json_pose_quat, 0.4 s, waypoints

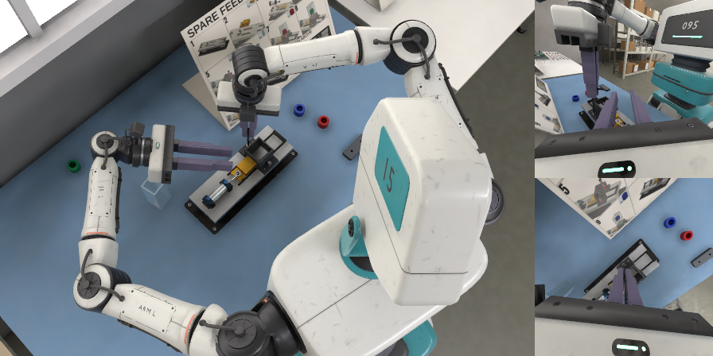R 471 -19 140, 0 0 -100, -60 -80 0, 4. L 424 67 166, -52 -84 -17, -84 47 25, 30. Base. Camera 0 277 1197, 30 -24 -92, -53 -85 4
{"right": {"position": [0.471, -0.019, 0.140], "rotation": [0.002, -0.949, 0.316, 0.000], "gripper": 0.004}, "left": {"position": [0.424, 0.067, 0.166], "rotation": [0.597, 0.455, -0.616, 0.237], "gripper": 0.030}, "base": [0.000, 0.000, 0.000]}

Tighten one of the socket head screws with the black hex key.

{"right": {"position": [0.471, -0.019, 0.143], "rotation": [-0.001, -0.972, 0.235, 0.001], "gripper": 0.000}}
